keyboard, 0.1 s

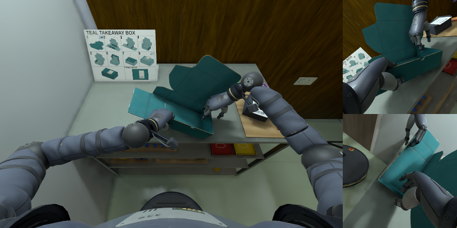R 203 543 375, 8 100 0, -100 8 -1, 41, tips 15 25 124, 22 99 125, 4 63 124, -13 69 121, -27 70 109. L -9 510 308, 19 96 21, -39 27 -88, 0, tips 16 -45 122, 20 -61 124, 4 -54 125, -12 -54 122, -28 -56 109. Base. Head 0 54. Camera 1437, 0 81 59, 100 0 0

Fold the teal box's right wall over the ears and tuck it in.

R> r6 x11 index 0 -6 0 middle 0 1 0 L> a2 f7 s4 q1 thumb 0 2 1 index 0 -1 1 middle 0 0 1
